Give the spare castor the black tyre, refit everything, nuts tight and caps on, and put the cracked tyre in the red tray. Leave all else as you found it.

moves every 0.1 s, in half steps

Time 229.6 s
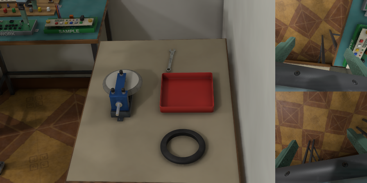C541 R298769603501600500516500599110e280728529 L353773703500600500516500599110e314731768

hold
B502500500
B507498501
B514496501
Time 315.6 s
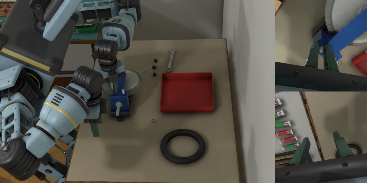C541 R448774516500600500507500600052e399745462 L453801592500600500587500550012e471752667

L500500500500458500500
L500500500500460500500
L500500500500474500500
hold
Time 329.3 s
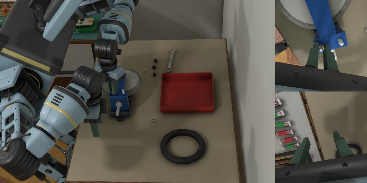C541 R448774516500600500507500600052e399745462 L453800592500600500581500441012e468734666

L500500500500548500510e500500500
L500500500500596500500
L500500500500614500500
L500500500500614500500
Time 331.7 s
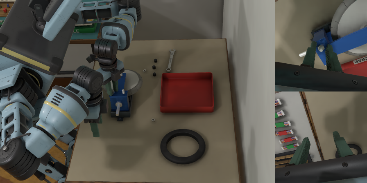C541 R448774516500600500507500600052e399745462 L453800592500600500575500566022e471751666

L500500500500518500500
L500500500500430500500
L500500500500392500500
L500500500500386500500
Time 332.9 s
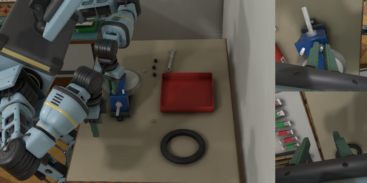C541 R448774516500600500507500600052e399745462 L453800592500600500408500539012e471746667

L500500500501386498500
L500500500501386498500
L500500500500384500500e498484499
L500500500500384500500
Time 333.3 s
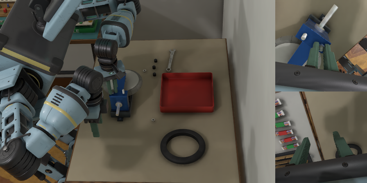C541 R448774516500600500507500600052e399745462 L453800592500600500411500455012e470743667

L500500500500384500500
L500500500501386498500e497482500
L500500500501384498500
L500500500500384500500
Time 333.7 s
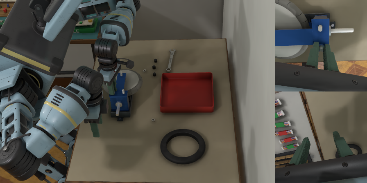C541 R448774516500600500507500600052e399745462 L453800592500600500478500402012e470740667

L500500500500384500500e494474498
L500500500500384500500
L500500500500386500500
L500500500500394500500
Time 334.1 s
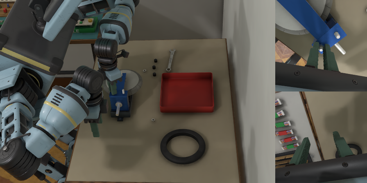C541 R448774516500600500507500600052e399745462 L453800592500600500560500420012e468735667

L500500500500432500500
hold
hold
hold
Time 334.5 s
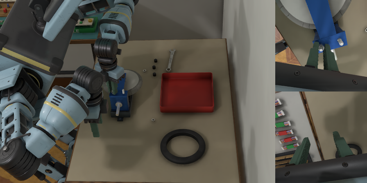C541 R448774516500600500507500600052e399745462 L453800592500600500581500442012e468734667

L500500500500548500510
L500500500500596500500
L500500500500612500500
L500500500501616498500
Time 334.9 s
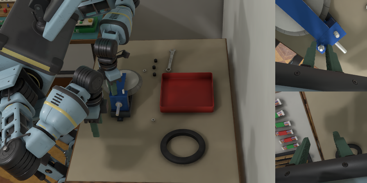C541 R448774516500600500507500600052e399745462 L452800592500600500537500407022e469737667

L500500500501616498500e503512500
L500500500500614500500
L500500500500616500500
L500500500500616500500
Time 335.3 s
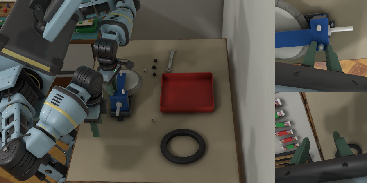C541 R448774516500600500507500600052e399745462 L453800592500600500452500412022e470741667

L500500500500616500500
L500500500500614500500e502510501
L500500500500612500500
L500500500500614500500
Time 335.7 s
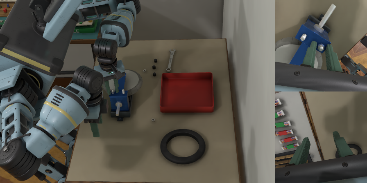C541 R448774516500600500507500600052e399745462 L452800592500600500402500480022e470744667

L500500500500616500500
L500500500500614500500
L500500500500614500500e500506497
L500500500500616500500
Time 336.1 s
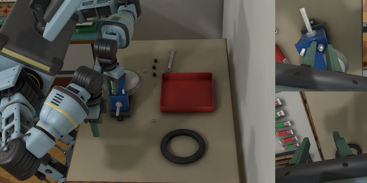C541 R448774516500600500507500600052e399745462 L453800592500600500422500563022e471747667

L500500500500614500500
L500502500500614500500
L500500500500616500500
L500500500500616500500
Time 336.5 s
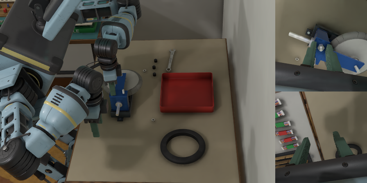C541 R448774516500600500507500600052e399745462 L453800592500600500498500600022e471750667

L500500500500614500500
L500500500500614500500
L500500500501614498500e501504498
L500500500501598498478
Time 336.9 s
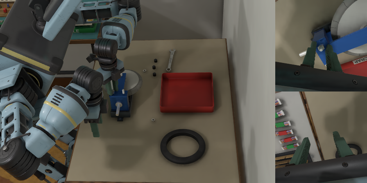C541 R448774516500600500507500600052e399745462 L453800592500600500575500566022e471752667

L500500500500518500500
L500498500500430500500
L500500500500390500500e498486499
L500500500500382500500
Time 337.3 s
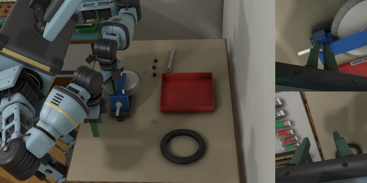C541 R448774516500600500507500600052e399745462 L453800592500600500554499584012e471751666

L500498500500382500500
L500498500500384500500
L500498500500382500500e498486499
L500498500500382500500
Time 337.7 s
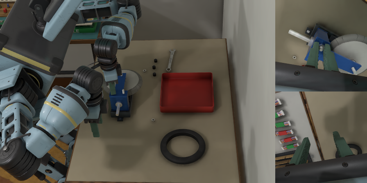C541 R448774516500600500507500600052e399745462 L453800592500600501468499595012e471748666

L500498500500382500500
L500498500500382500500
L500498500500384500500e499482504
L500496500500384500500
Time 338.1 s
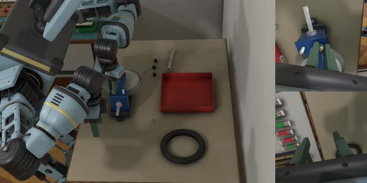C541 R448774516500600500507500600052e399745462 L453800592500600500406500535012e471746667

L500496500500382500500
L500496500500382500500
L500496500501382498500
L500496500501384498500
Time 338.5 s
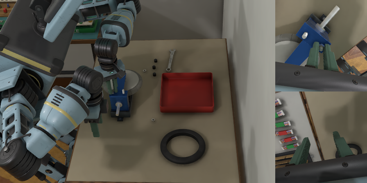C541 R448774516500600500507500600052e399746462 L453800592500600500414500449012e470743667

L500496500500384500500e496476502
L500496500500384500500
L500496500500382500500
L500494500500392500500
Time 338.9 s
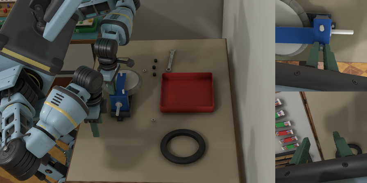C541 R448774516500600500507500600052e399745462 L453800592500600500485500401012e469739667

L500494500500434500500
L500496500500474500500
hold
hold
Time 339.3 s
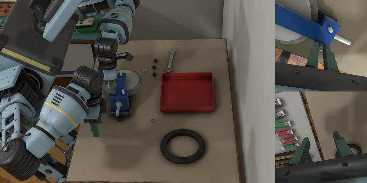C541 R448774516500600500507500600052e399745462 L453799592500600500516500401012e469737667

L500482500500512500500
L506462500500528500500
L533458492501552498500
L562466482501574498500
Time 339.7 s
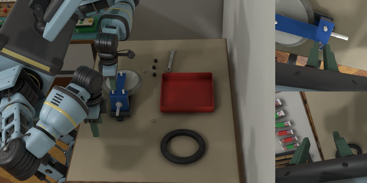C541 R448774516500600500507500600052e399745462 L456793592500600500493500400012e469736667

L580480477500582500500
L589494476500582500500
L590502477500580500500
L589504479500578497500
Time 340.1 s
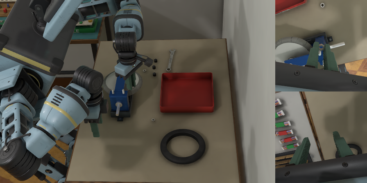C541 R448774516500600500507500600052e399745462 L474790587499600501437500422012e469740663

L588512478500580497500
L585526478498582499500
L579544478500584500500
L568566482500586497500
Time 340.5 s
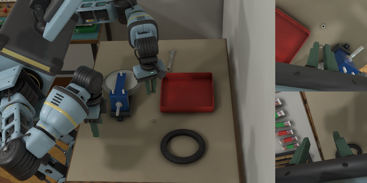C541 R448774516500600500507500600052e399745462 L493796582499600500404499473012e469746654

L556584484500590497500
L538596490500590497500
L524600494500586497500
L511594496500576500500
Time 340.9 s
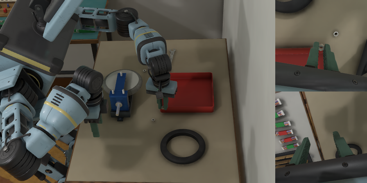C541 R448774516500600500507500600052e399745462 L502816580500600501408500539012e469758649

L504580498500560500500
L501556498498534499500
L500532500
hold
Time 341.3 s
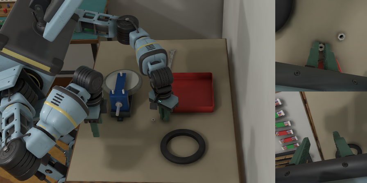C541 R448774516500600500507500600052e399745462 L502829579500600500422500563012e468765648

L500502500
hold
hold
L500502500500500500512
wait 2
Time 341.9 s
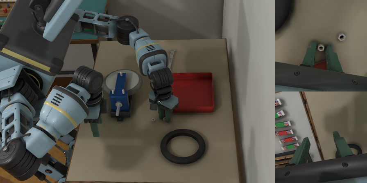C541 R448774516500600500507500600052e399745462 L502829579500600500422500563024e468765648

hold
L500488500500508500534
L500452500500530500500
L497416500501556498500
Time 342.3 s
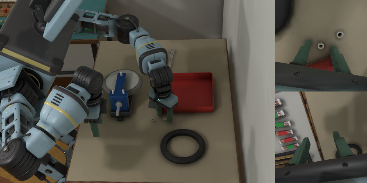C541 R448774516500600500507500600052e399745462 L502825579500600500429500570052e469762648

L490398505503578500500
L484396510502594501500
L474400515502598501500
L461406522502600501500
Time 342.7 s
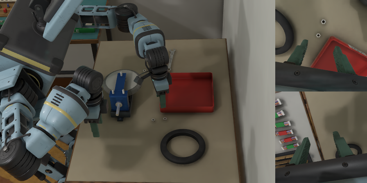C541 R448774516500600500507500600052e399745462 L499802581500600500488500599058e469750652

L441420532502600501500
L427440540502600501500
L417464548502602501500
L409484551500600503500
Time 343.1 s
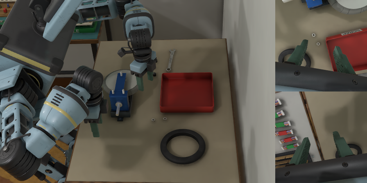C541 R448774516500600500507500600052e399745462 L484788590501600500560499580058e470744664

L406496554500600503500e499502565
L408500553502600501500
L407502550502600501500
L422504542500586503500
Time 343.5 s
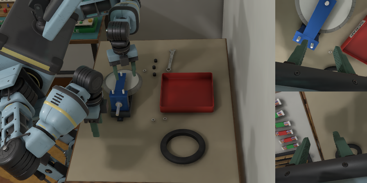C541 R448774516500600500507500600052e399745462 L464787601501600500599499516058e470745677

L459502523500548503500
L489502507502516501500
L498502499502502501500
hold
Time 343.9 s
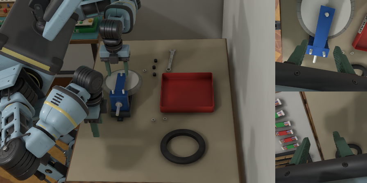C541 R448774516500600500507500600052e399745462 L459787604501600500600499493058e470746679

hold
L500530500
L501558498
L500564500
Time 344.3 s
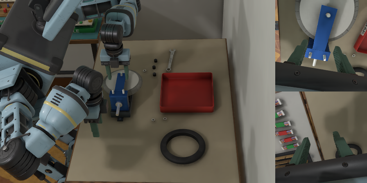C541 R448774516500600500507500600052e399745462 L459794604500600501600500494058e470750679

L500552500
L500536500
L500522500e500506503
hold
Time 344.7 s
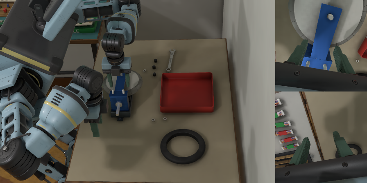C541 R448774516500600500507500600052e399745462 L459803604500600500600500494058e470755679

L500502500
hold
L500500500500500500460
L500500500500500500460
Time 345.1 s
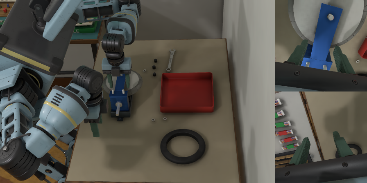C541 R448774516500600500507500600052e399745462 L459803604500600500600500494052e470755679

L500500500500500500460
L500500500500500500462
hold
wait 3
L500484500
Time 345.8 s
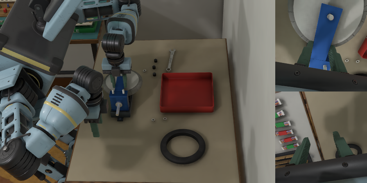C541 R448774516500600500507500600052e399745462 L459803604500600500600500494035e470755679

L500468500
L500456506
L499452517500498500500
L500462555502486501500
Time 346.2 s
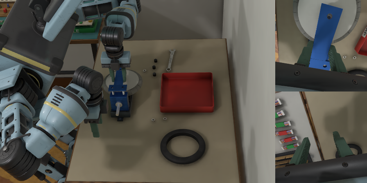C541 R448774516500600500507500600052e399745462 L459794606500600500600500495035e470750681

L500478592500476500500
L500492608500472500500e468500612
L499498612502470501500e457500615
L500498611502470501500e446502612
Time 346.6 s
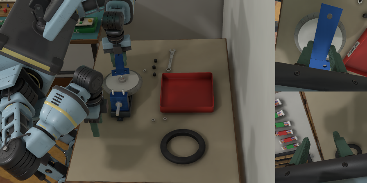C541 R448774516500600500507500600052e399745462 L459791628500600500599500515035e463750703

L500498611500472500500e435506610
L499500612500472500500e423506608
L499502612502470501500e417508597
L500502611502470501500e409508588
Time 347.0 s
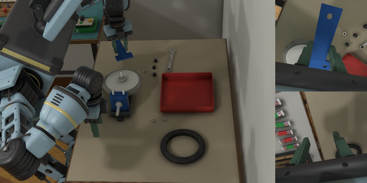C541 R448774516500600500507500600052e399745462 L458792653500600500593500537035e447751727

L501510603500472500500
L499544581500472500500
L501580554500470500500
L501602530501470498500
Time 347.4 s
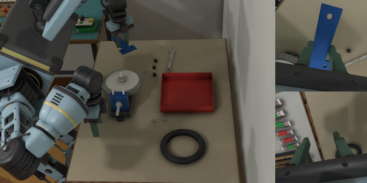C541 R448774516500600500507500600052e399745462 L458801671500600500582500557035e429756741

L501606514501472498500
L500604506500478500500
L499594502500484500500e497526500
L500566500500490500500
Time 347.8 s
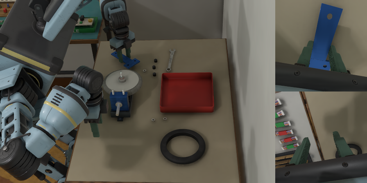C541 R448774516500600500507500600052e399745462 L458824673500600501571500570035e426764742

L500538500
L500516500
hold
hold
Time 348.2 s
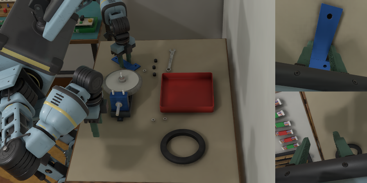C541 R448774516500600500507500600052e399745462 L458829673500600501570500571035e426765742

L500500500500500500519
hold
hold
hold
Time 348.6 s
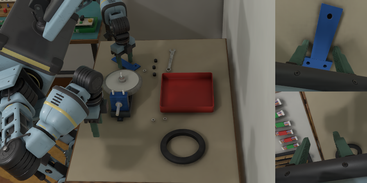C541 R448774516500600500507500600052e399745462 L458829673500600501570500571054e426765742

L500478500
L501438498
L501406493500500500474
L499394486
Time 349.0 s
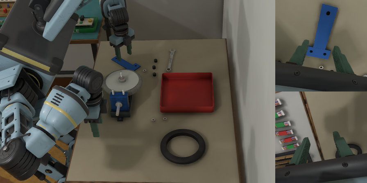C541 R448774516500600500507500600052e399745462 L459814672500600501570499571047e426762742

L501394474e533462483
L501400459e549460473
L502416439e569462453
L502438418
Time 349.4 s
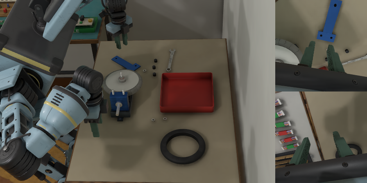C541 R448774516500600500507500600052e399745462 L459794661500600500570499571028e437753736

L501460401
L503482392
L503496389e581488399
L503502389e570488397
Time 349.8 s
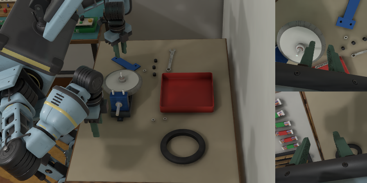C541 R448774516500600500507500600052e399745462 L459790637500600501570499571028e456749715

L502506396e556490401
L500516408e543496410
L502516436
L501508472
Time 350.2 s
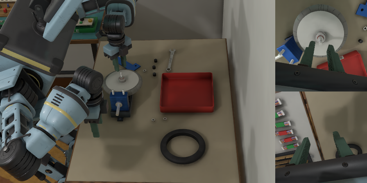C541 R448774516500600500507500600052e399745462 L460792620500600501570500571028e466748696

hold
hold
hold
L502536501
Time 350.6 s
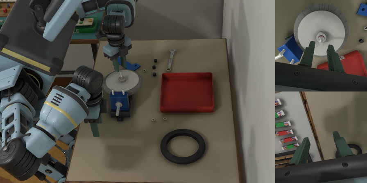C541 R448774516500600500507500600052e399745462 L460793620500600500570500571028e466748696

L502568501
L500562503
L500536500
L498516499
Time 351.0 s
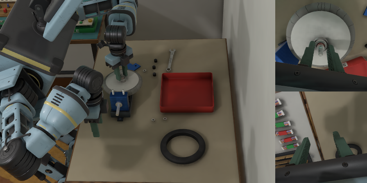C541 R448774516500600500507500600052e399745462 L460805620500600500570500571028e466755696

hold
hold
L502498501500500500472
hold
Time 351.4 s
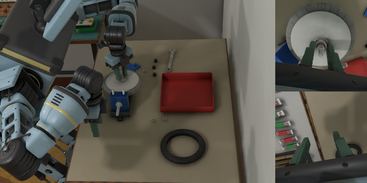C541 R448774516500600500507500600052e399745462 L460805620500600500570500571019e466756696

hold
hold
hold
hold
R506502542 L500482500
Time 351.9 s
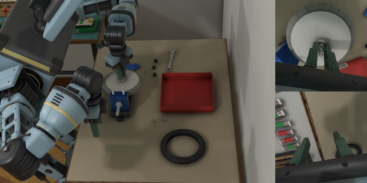C541 R448774517500600500507500600052e399745462 L460804620500600500570500571014e466756696

R511506586 L502460501
R513508608 L503444505
R513508611 L507438514
R513508611e593468558 L522450551e478472547
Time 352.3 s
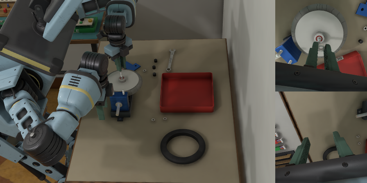C541 R451776540500600500507500600052e418740470 L461792623500600500570500571014e466750697

R512508613e589466568 L532472585e461488582
R513506614e587470577 L538490603e451504595
R513506611e582476586 L538498603e445512589
R511508610e575478591 L539500602e445512579
